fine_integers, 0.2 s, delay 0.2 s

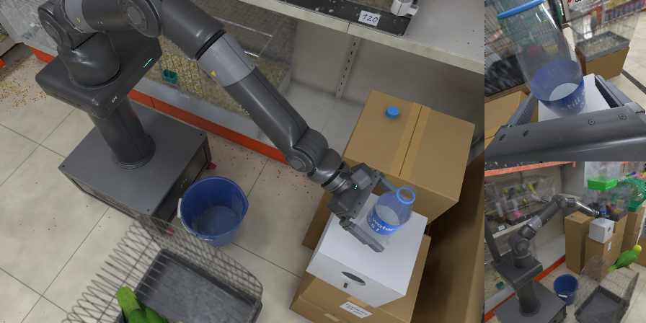R 978 -140 924, 92 -14 -37, -15 -99 -1, 110. Camera 837 -477 1579, -25 44 -86, 89 46 -2
97785,-13984,92442,25321,-1973,17152,11000

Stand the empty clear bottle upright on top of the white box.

92752,-13114,93884,25318,-1983,17166,11000
